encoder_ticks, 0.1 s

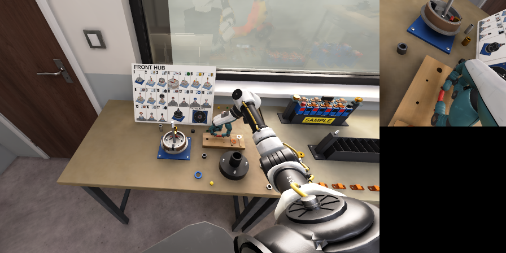R joints 28 38 69 71 -92 -62, 471 -410 24, -12 9 -99, 56 83 0, 11, tips 18 28 106, 17 65 108, 6 44 66, -10 41 59, -21 40 53. Torso joints 400. Base. Head -27 46. Camera 69 -42 653, 61 -31 -73, -45 -89 0
2371,2477,2829,2852,999,1343,11,18,28,106,17,65,108,6,44,66,-10,41,59,-21,40,53,400,0,0,2048,1740,2572

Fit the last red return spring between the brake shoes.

2371,2485,2849,2860,991,1361,9,18,29,105,18,62,107,6,44,67,-11,42,59,-21,40,54,400,0,0,2048,1740,2572
